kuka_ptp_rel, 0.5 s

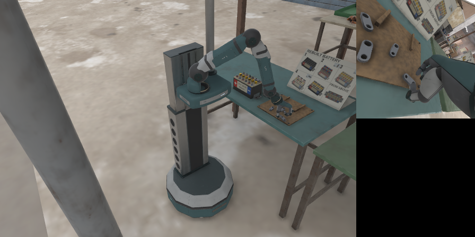R joints -54 50 114 -22 -16, 371 436 868, 16 -7 -98, 39 92 0, 17, tips 17 25 106, 17 69 107, 6 43 74. Torso joints 730. Base. Camera 1183 -740 1919, -71 36 -61, 51 85 -9

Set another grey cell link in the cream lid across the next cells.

PTP_REL {A1 -0.02, A2 3.36, A3 -1.66, A4 -1.61, A5 -0.42}
GRIP(16.5)
